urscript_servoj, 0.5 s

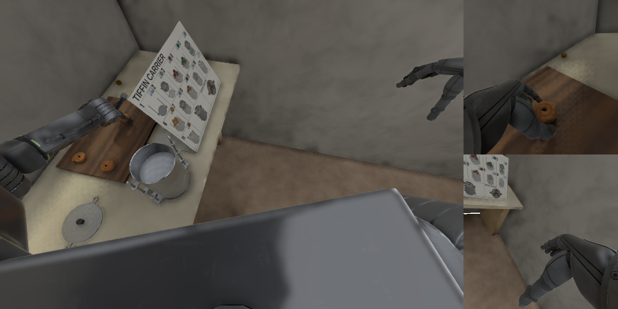R joints -65 62 93 127 90 -81 9, 323 -466 336, 0 0 -100, 100 0 0, 81, tips 13 -11 103, 18 89 104, 3 90 105, -11 90 102, -24 88 86. L joints 64 46 -89 71 33 -51 113, 651 353 48, 29 -20 -93, -57 -82 0, 31, tips 13 -10 104, 13 -69 105, 5 -37 54, -8 -35 49, -18 -35 44. Torso joints 767. Base. Camera 116 -12 617, 45 -8 -89, -17 -98 0
servoj([-1.1294, 1.0899, 1.6175, 2.2099, 1.5673, -1.4066, 0.1611]) # right
rq_move(0) # right
set_thumb([0.013, -0.011, 0.103]) # right
set_index([0.018, 0.089, 0.104]) # right
set_middle([0.003, 0.090, 0.105]) # right
set_ring([-0.011, 0.090, 0.102]) # right
set_little([-0.024, 0.088, 0.086]) # right
servoj([1.1232, 0.8053, -1.5567, 1.2335, 0.5749, -0.8932, 1.9739]) # left
rq_move(158) # left
set_thumb([0.013, -0.010, 0.104]) # left
set_index([0.013, -0.069, 0.105]) # left
set_middle([0.005, -0.037, 0.054]) # left
set_ring([-0.008, -0.035, 0.049]) # left
set_little([-0.018, -0.035, 0.044]) # left
set_torso([0.767])
set_base([0.000, 0.000, 0.0000])

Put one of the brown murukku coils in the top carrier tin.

servoj([-1.1294, 1.0915, 1.6182, 2.2092, 1.5674, -1.4075, 0.1619]) # right
servoj([1.2251, 1.0581, -1.6422, 1.5754, 0.7190, -0.6850, 1.6159]) # left
rq_move(205) # left
set_thumb([0.013, -0.017, 0.104]) # left
set_index([0.013, -0.062, 0.105]) # left
set_middle([0.005, -0.038, 0.054]) # left
set_ring([-0.008, -0.035, 0.048]) # left
set_base([0.000, 0.000, -0.0001])
